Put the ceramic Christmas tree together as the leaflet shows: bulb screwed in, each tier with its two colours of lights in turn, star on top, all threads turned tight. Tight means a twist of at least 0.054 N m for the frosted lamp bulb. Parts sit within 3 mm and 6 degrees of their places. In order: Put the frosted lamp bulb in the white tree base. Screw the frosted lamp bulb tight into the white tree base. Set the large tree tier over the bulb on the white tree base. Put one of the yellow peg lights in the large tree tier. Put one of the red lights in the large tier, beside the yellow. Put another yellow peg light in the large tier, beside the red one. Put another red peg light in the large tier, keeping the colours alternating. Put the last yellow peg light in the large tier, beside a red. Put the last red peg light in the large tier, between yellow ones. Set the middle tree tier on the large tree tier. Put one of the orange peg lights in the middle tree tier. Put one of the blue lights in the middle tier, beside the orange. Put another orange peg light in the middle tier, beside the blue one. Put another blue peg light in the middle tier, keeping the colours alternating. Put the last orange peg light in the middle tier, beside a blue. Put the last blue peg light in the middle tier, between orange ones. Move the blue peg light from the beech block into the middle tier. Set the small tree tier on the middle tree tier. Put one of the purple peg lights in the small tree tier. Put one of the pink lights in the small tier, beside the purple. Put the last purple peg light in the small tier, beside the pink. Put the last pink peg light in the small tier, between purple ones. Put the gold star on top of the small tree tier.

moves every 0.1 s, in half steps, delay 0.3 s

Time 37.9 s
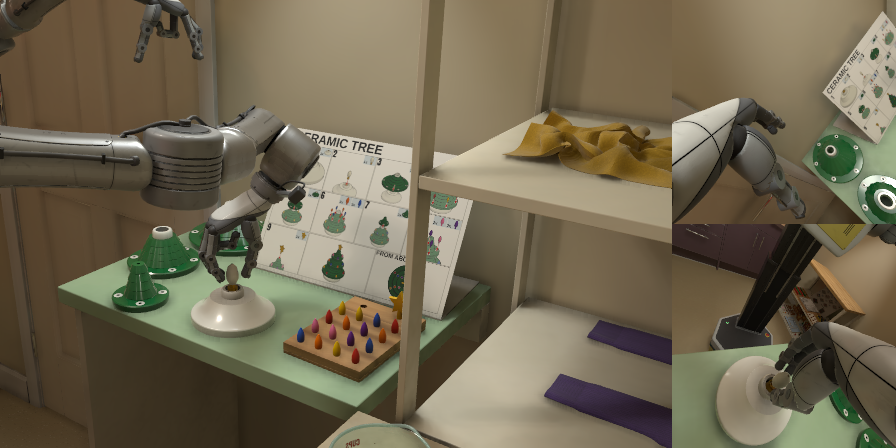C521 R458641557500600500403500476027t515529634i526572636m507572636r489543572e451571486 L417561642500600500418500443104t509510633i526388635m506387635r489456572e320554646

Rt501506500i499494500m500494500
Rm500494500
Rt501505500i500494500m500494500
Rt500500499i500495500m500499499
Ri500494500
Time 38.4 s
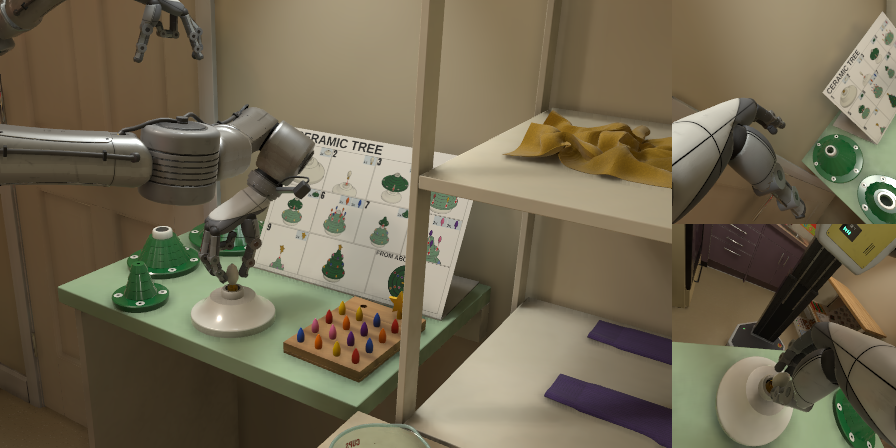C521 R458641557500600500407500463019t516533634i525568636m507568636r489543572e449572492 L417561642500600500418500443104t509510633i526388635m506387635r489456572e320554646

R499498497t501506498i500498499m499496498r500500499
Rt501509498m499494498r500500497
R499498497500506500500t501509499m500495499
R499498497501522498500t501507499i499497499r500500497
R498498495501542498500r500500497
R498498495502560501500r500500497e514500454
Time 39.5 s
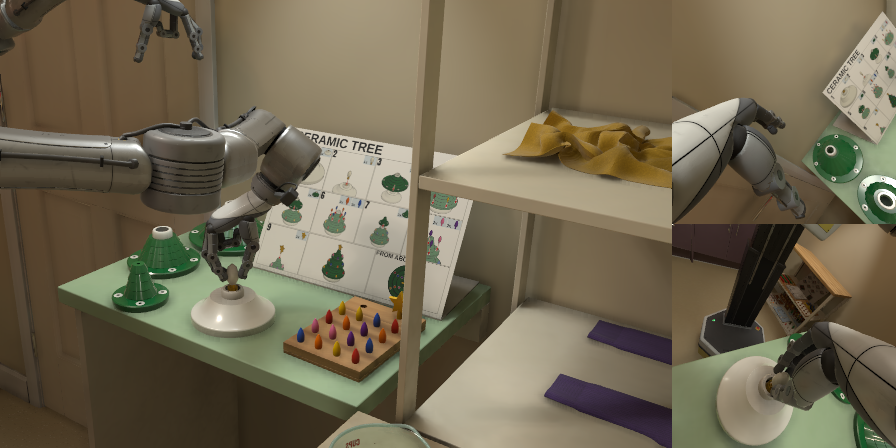C521 R458641557501600499400501505015t516534634i526565636m507566636r489543565e453571481 L417561642500600500418500443104t509510633i526388635m506387635r489456572e320554647

R499498497502574501500t501509498r500501498e507484436
R500498496502574501500
R500498496503574499500t501509498r500501499
R502500496501574498500
R502500496501574498500
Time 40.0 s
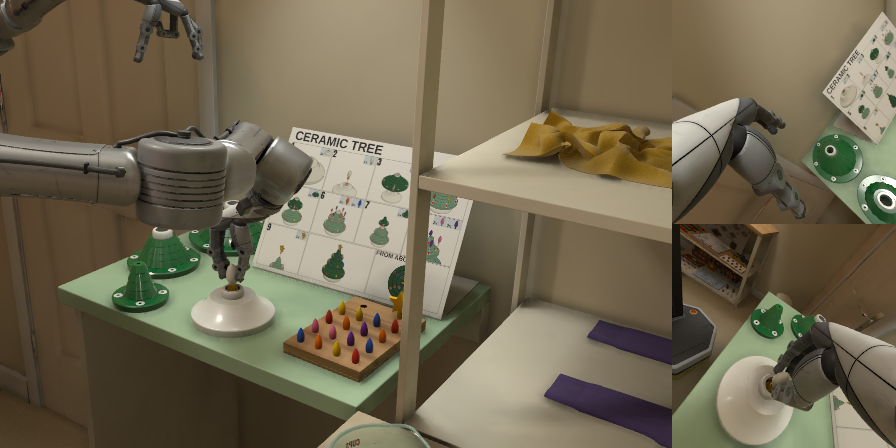C521 R458641557500600498427501568015t516534634i526565635m507566636r489545562e456568461 L417561641500600500418500443104t509510633i526388635m506387635r489456572e320554646

R500500496503572499500
R497500497503572499500
R497500497502572501500
R499500497503574499500
R499500497503574499500
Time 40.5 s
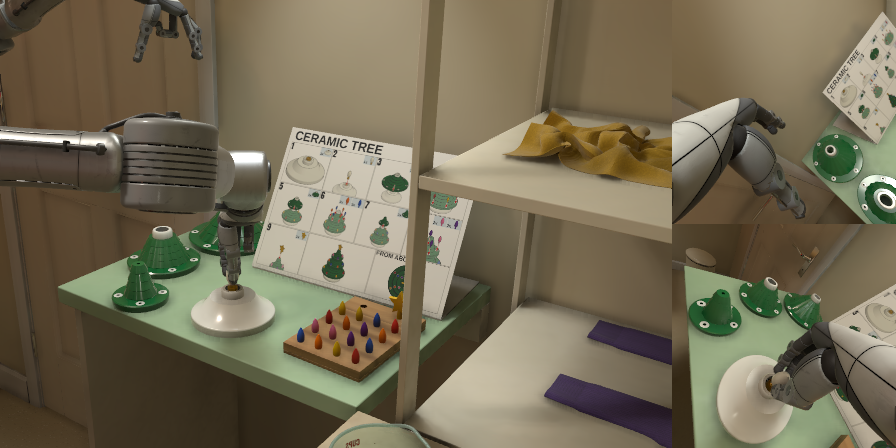C521 R458641556500600498487502599014t516535634i526566635m507566636r489546561e456561449 L417561642500600500418500443104t509510633i526388635m506387635r489456572e321554646

R499498497501574498500
R499498497499574497500
R498500499499574497500e497536544
R499500497501574498500
R499498497499572497500
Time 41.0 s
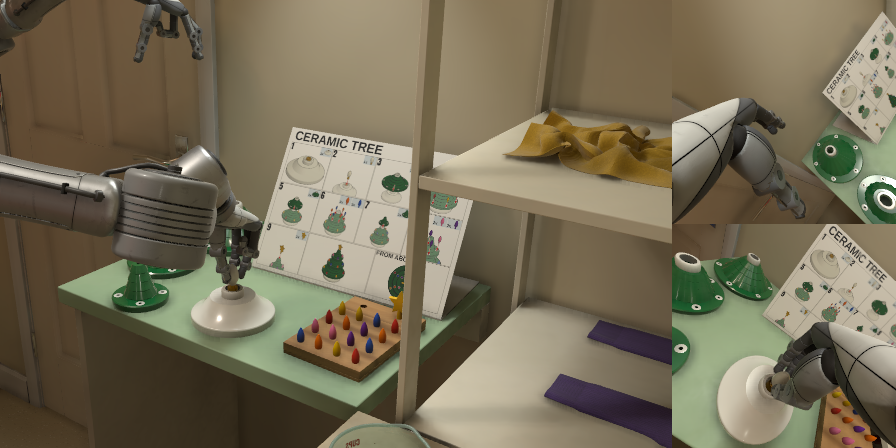C521 R458641556498600500554501584015t516535634i526566635m507566636r489546561e454575447 L417561641500600500418500443104t509510633i526388635m506387635r489456572e321554646

R501498498498568499500e494524569
R501498498498558499500
R499498497499542497500
hold
R499498497498504499500t500507498i499497499m499496498
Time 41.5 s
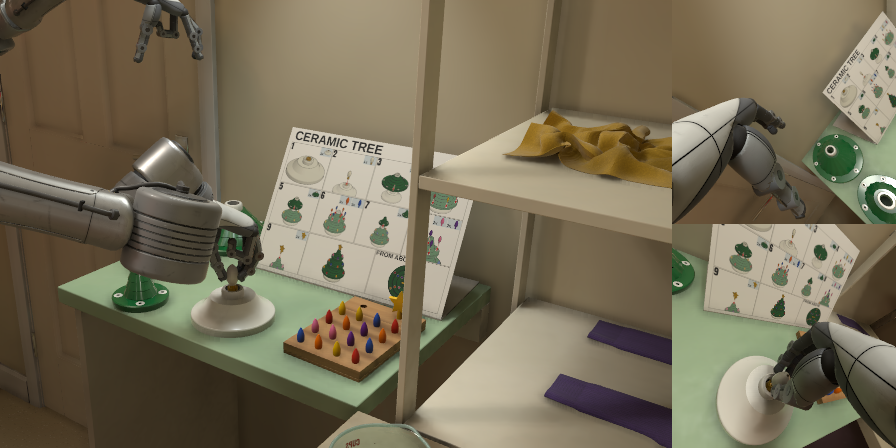C521 R458641557499600501593501537015t516535634i526565635m507566636r489546561e453584460 L417561642500600500418500443104t509510633i526388635m506387635r489456572e321554646

Rt500507498r500500501
Rt500507498r500500502
Rt500504499i500498499m500498499r500500501
Rt500501500i500499500m501500500r500500499
Rt500499500i500501500
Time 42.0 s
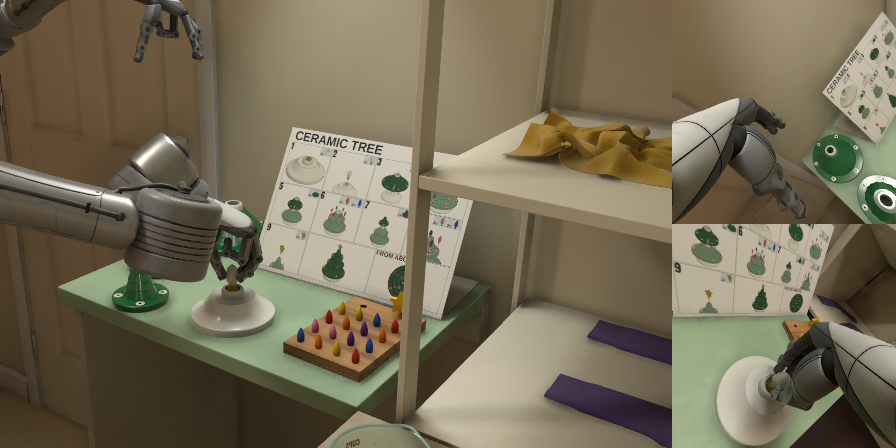C521 R458641557499600501599501513015t516534634i526565635m507565636r489546561e452586466 L417561641500600500418500443104t509510633i526388635m506387635r489456572e321554646

Rm500501500
Rt500499500i500501500
Rt500499500i500501500m500502500
Rt499496500i500505500m500504500
Ri500505500m500506500r500499504
Rt500498500r500498507
Rr500497507
Rr500499506
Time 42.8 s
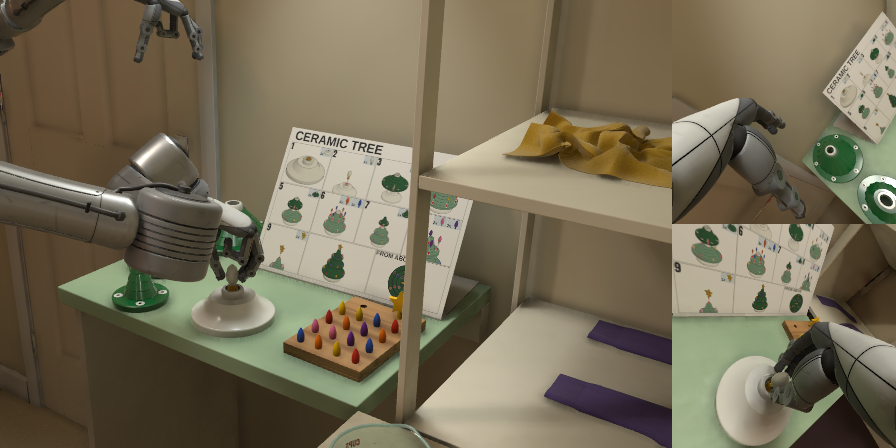C521 R458641557500600500599500513021t515531635i526568635m507568636r489546561e452586465 L417561642500600500418500443104t509510633i526388635m506387635r489456572e321554646

hold
R499498497500492500500m500499499r500500502
R499500497500474500500r500500501
R500500496500454500500
R500498496502436501500e507476445
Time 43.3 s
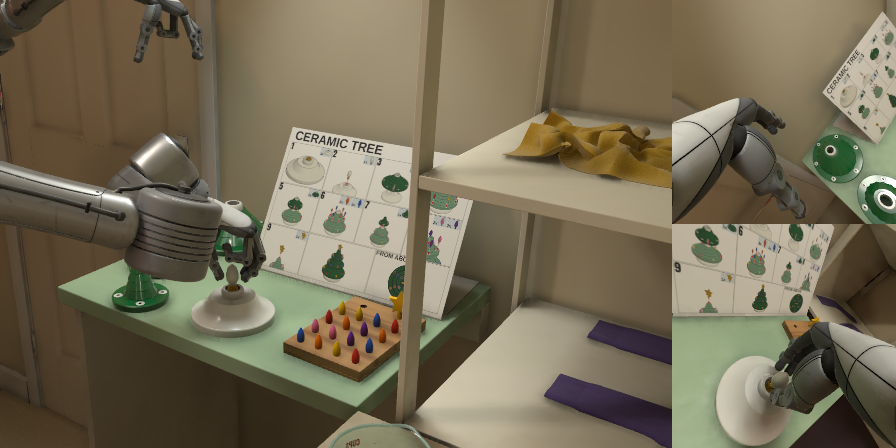C521 R458641557499600500599500514027t515529635i526572635m507573636r489544570e452586465 L417561642500600500418500443104t509510633i526388635m506387635r489456572e321554646

R497498497502424501500
R497498497502420501500
R499498497502420501500e504460452
R501498498502420501500
R501496498502420501500
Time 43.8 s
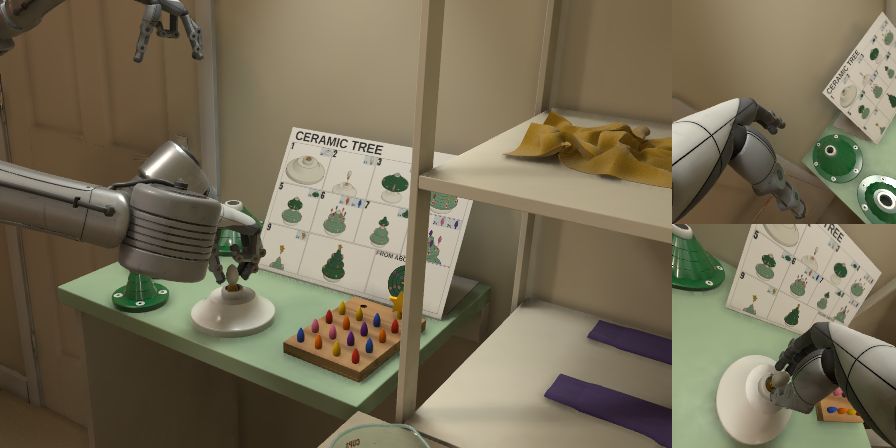C521 R458641557500600499582501557027t515529635i526572635m507572635r489543571e454581454 L417561641500600500418500443104t509510633i526388635m506387635r489456572e320554646

R499496497501420503500
R501496498501422503500
R501496498501426503500
R503494499502430501500
R500494500502428501500e503502540
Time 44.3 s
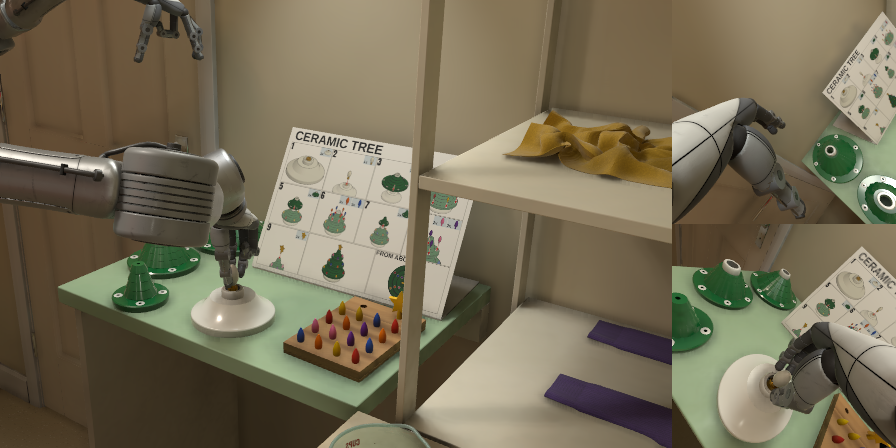C521 R458642556500600498513502599027t515529635i526572635m507572635r489543571e455568446 L418561641500600500418500443104t509510633i526388635m506387635r489456572e320554646

R497494501499422502500
R496496500499418502500
R496494500499420502500
R496496500499420502500
R496498500499418502500e490524589
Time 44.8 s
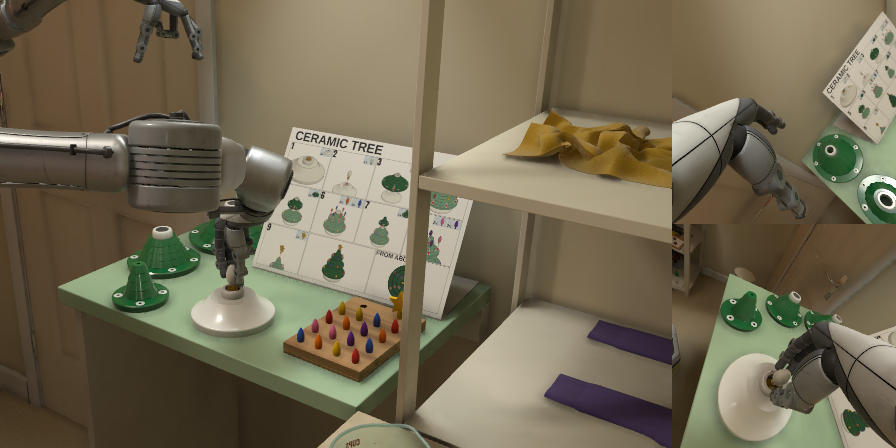C521 R459641556501600499445501584027t515529635i526572635m507572635r489543571e456562454 L417561641500600500418500443104t509510633i526388635m506387635r489456572e321554646

R496498500497420501500
R496498500498420499500
R496498500498420499500e478508597
R498498499498422499500
R496496498498432499500
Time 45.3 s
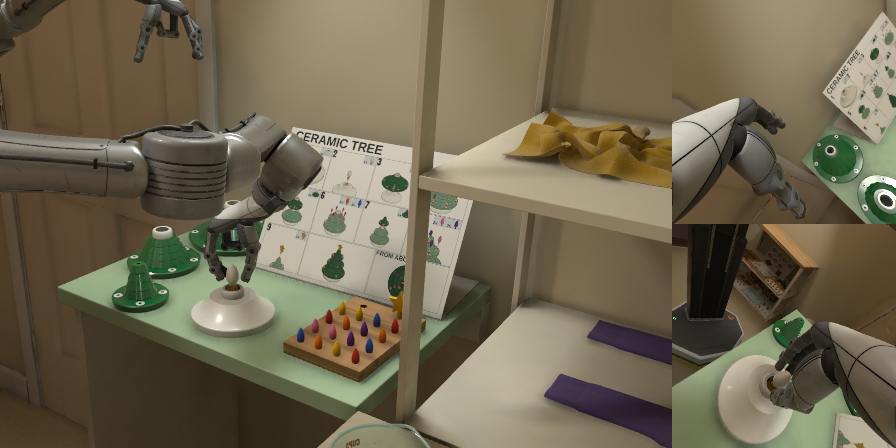C521 R459641556501600500403500523027t515529635i526572635m507572635r489543571e455569473 L418561641500600500418500443104t509510633i526388635m506387635r489456572e321554646

R496496498496448498500
R498498499496472498500
R497498497498490499500t500503500i500498500m500499500
Rt501506500i500495500m500496500
Ri500495500m500496500
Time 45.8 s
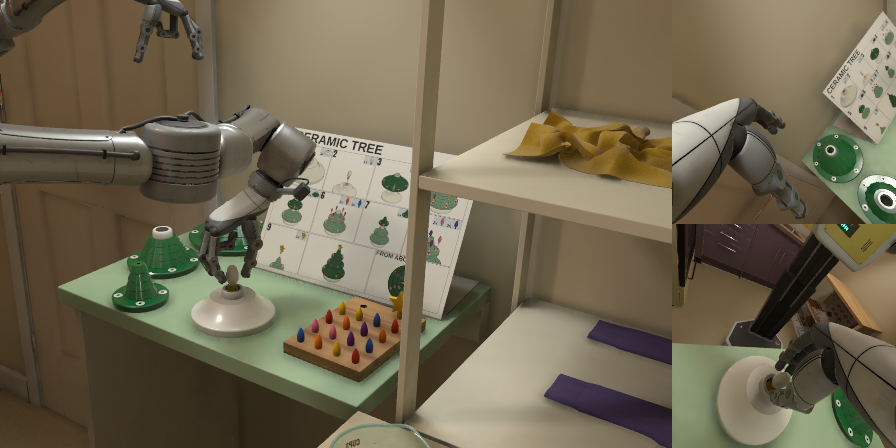C521 R458641557500600500407500464027t515529635i526572635m507572635r489543571e450571490 L417561642500600500418500443104t509510633i526388635m506387635r489456572e320554646

Rt501505500i500495500m500495500
Rt500501500i500495500m500495500
Ri500495500m499500500
Rt500503499i500499499m500499499
R499500497t501509498i499498499m500498499
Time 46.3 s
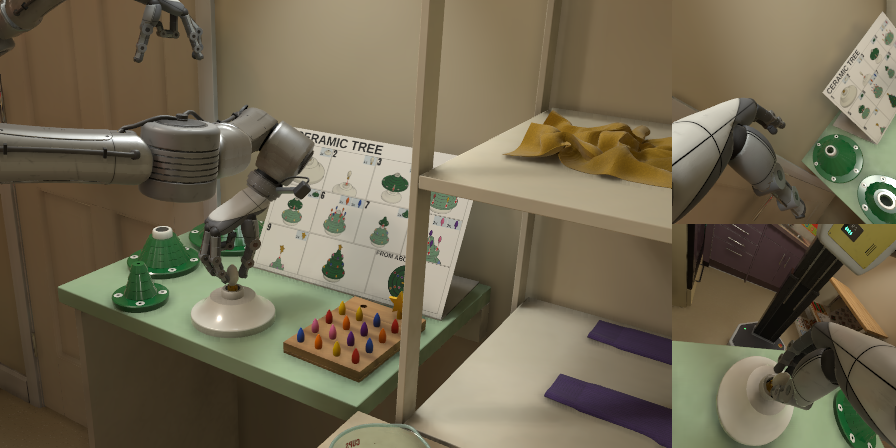C521 R458641556501600500408500462017t516534635i526566636m507568635r489543571e449571492 L417561642500600500418500443104t509510633i526388635m506387635r489456572e320554646

R499500497500504500500t501510498m500497499r500500497
R499498497500520500500t501508498i499497499e502498501
R497498497500536500500t501507498m500496499r500500497
R497498497502554501500t501507498i499496499r500500497
R499498497502568501500t501507498r500500497
R498498495502572501500e517498438
